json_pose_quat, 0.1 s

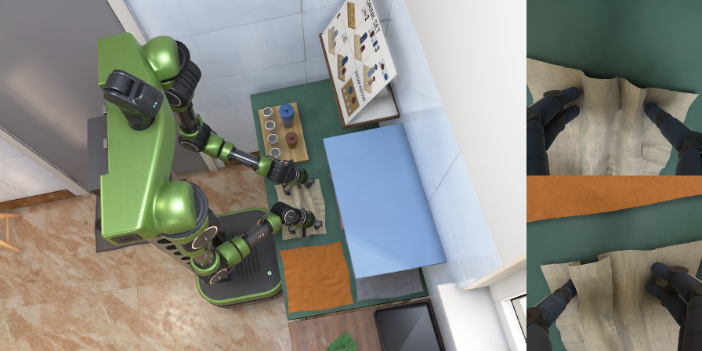R 373 -88 17, 0 0 -100, -99 11 0, 77, tips 0 -47 146, 12 50 146, -12 43 146. L 381 92 17, -1 0 -100, 100 5 0, 74, tips 0 44 146, 12 -47 147, -12 -48 147. Base. Camera 350 -612 1825, -6 40 -91, 98 -16 -13
{"right": {"position": [0.373, -0.088, 0.017], "rotation": [0.002, -0.667, 0.745, 0.001], "gripper": 0.077, "thumb": [0.000, -0.047, 0.146], "index": [0.012, 0.050, 0.146], "middle": [-0.012, 0.043, 0.146]}, "left": {"position": [0.381, 0.092, 0.017], "rotation": [0.003, -0.690, -0.724, 0.001], "gripper": 0.074, "thumb": [0.000, 0.044, 0.146], "index": [0.012, -0.047, 0.147], "middle": [-0.012, -0.048, 0.147]}, "base": [0.000, 0.000, 0.000]}

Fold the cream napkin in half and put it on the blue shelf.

{"right": {"position": [0.373, -0.089, 0.013], "rotation": [0.001, -0.667, 0.745, 0.000], "gripper": 0.098, "thumb": [0.000, -0.059, 0.145], "index": [0.012, 0.056, 0.146], "middle": [-0.012, 0.059, 0.146]}, "left": {"position": [0.382, 0.093, 0.013], "rotation": [0.003, -0.690, -0.724, -0.001], "gripper": 0.098, "thumb": [0.000, 0.060, 0.145], "index": [0.012, -0.057, 0.146], "middle": [-0.012, -0.057, 0.146]}}
